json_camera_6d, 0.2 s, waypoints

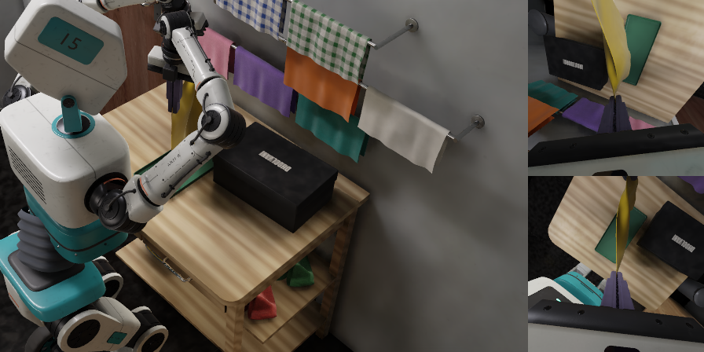R -237 -182 1806, -12 67 73, 95 29 -11, 2. L -184 -317 1951, 25 65 72, -92 -6 38, 3. Base. Camera 1480, 7 -71 -70
{"right": {"position": [-0.237, -0.182, 1.806], "rotation": [0.283, -0.683, 0.673, 0.951, 0.288, -0.108], "gripper": 0.002}, "left": {"position": [-0.184, -0.317, 1.951], "rotation": [-0.284, 0.762, -0.582, -0.924, -0.057, 0.377], "gripper": 0.003}, "base": [0.000, 0.000, 0.000]}

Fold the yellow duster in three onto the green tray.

{"right": {"position": [-0.244, -0.181, 1.812], "rotation": [0.392, -0.652, 0.649, 0.906, 0.396, -0.149], "gripper": 0.000}, "left": {"position": [-0.169, -0.310, 1.953], "rotation": [-0.391, 0.738, -0.550, -0.884, -0.135, 0.448], "gripper": 0.005}, "base": [0.000, 0.000, 0.000]}
